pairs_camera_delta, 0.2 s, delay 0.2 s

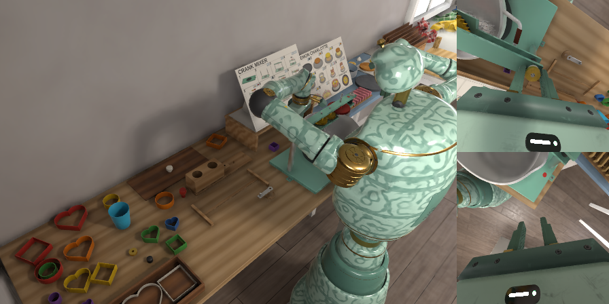R 685 -248 1567, -1 77 64, 3 -64 77, 31. L 278 -104 1456, 0 77 64, -58 52 -62, 30. Base. Camera 1943, 0 -76 -65

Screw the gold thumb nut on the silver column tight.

R: position x=+0 y=+0 z=+1 | L: position x=+0 y=-2 z=+1 rotation rx=+0.0 ry=+17.3 rz=+14.7 grip=-30 | base forward=+0 left=+0 turn_left=+0.0
